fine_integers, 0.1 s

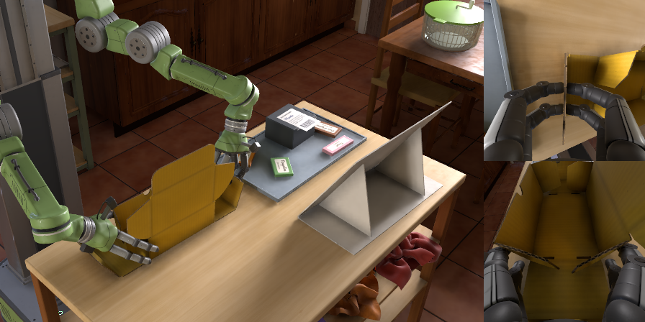R 561 -89 31, 3 76 -65, 100 -4 0, 126, tips 18 -85 141, 18 83 141, -18 77 145, -18 -77 145. L 578 226 42, 15 -37 -91, -4 -93 37, 0, tips 18 7 130, 18 -6 130, -18 -6 130, -18 8 130. Base. Camera 1498 -717 1068, -55 60 -59, 73 69 3
56085,-8949,3144,-17448,-16736,-8095,12610,1775,-8451,14075,1842,8268,14117,-1842,7698,14532,-1842,-7718,14547,57839,22617,4199,27483,-196,2259,0,1801,746,13010,1842,-643,13000,-1842,-620,13042,-1842,801,13039,0,0,0

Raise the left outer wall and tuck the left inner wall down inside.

56097,-8955,3133,-17466,-16725,-8089,12610,1874,-7596,14475,1842,7968,14267,-1842,6998,14783,-1842,-6908,14845,57843,22537,4095,27478,-216,2250,0,1813,-464,12149,1842,1312,11567,-1842,1429,11500,-1842,-1381,11436,0,-4,0
